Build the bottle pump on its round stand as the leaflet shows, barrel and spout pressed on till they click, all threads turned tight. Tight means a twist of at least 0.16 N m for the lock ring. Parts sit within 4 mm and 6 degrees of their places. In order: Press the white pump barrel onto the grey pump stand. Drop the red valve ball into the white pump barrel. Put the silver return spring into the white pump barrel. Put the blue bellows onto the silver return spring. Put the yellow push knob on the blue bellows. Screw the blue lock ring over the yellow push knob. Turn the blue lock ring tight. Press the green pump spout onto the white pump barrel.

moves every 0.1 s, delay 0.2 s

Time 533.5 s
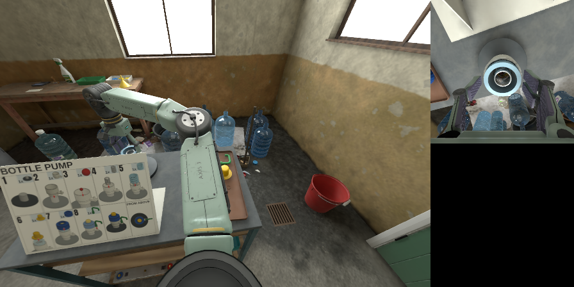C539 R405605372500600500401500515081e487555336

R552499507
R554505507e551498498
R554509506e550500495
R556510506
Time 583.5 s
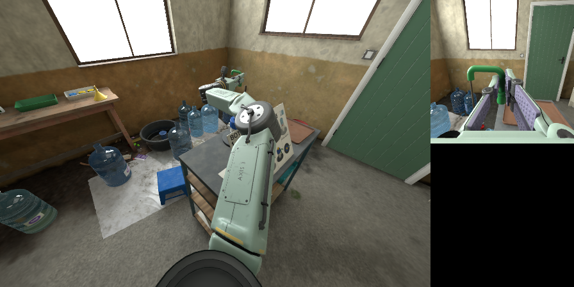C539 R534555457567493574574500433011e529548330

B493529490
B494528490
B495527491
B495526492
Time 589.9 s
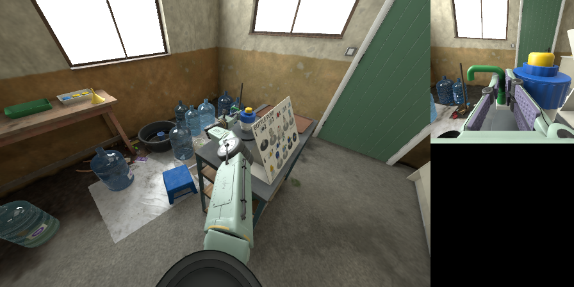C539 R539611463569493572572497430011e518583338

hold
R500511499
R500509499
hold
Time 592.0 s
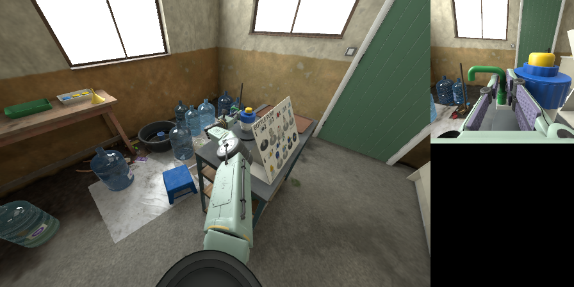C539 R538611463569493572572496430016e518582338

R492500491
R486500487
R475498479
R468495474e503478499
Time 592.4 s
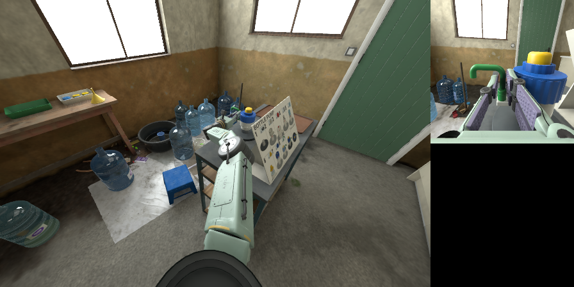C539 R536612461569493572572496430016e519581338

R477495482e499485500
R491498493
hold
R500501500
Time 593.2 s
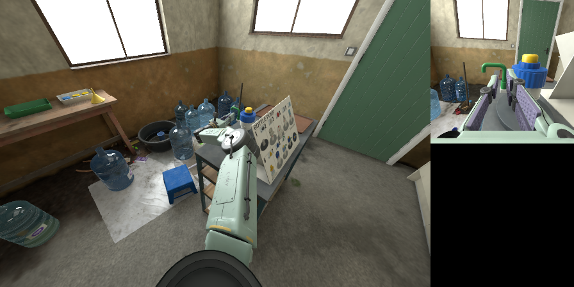C539 R525610452569493572572496431016e522573337

R478474476500500500540
R487484486500501500540
R496495495500501500535
hold
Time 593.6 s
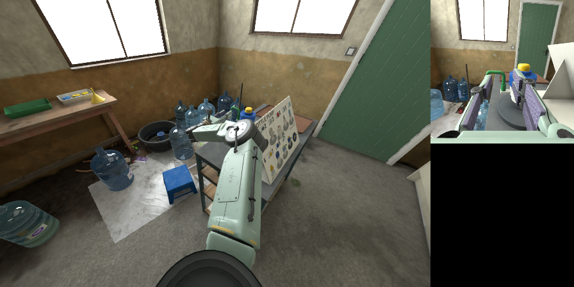C539 R517601443569493572572496431041e524563335

hold
hold
hold
hold
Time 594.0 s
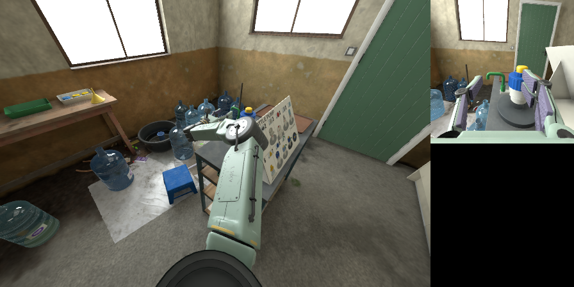C539 R515599441569494572572496431076e524562335

hold
hold
hold
hold
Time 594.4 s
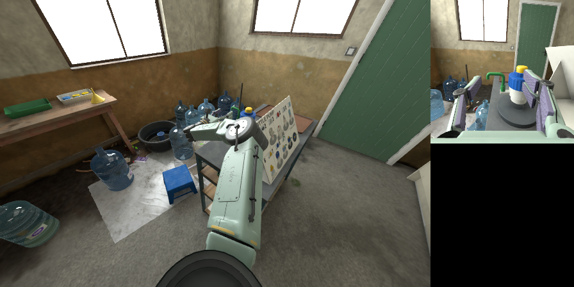C539 R515599441569493572572496430080e524562335

hold
hold
hold
hold
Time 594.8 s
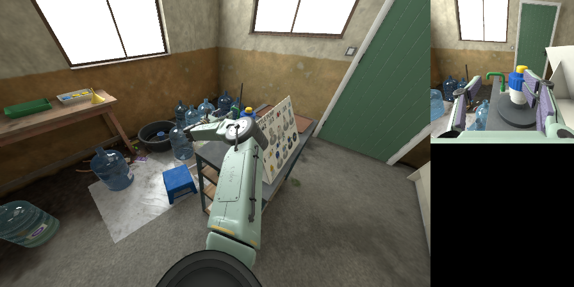C539 R515599441569493572572496430080e524562335

done
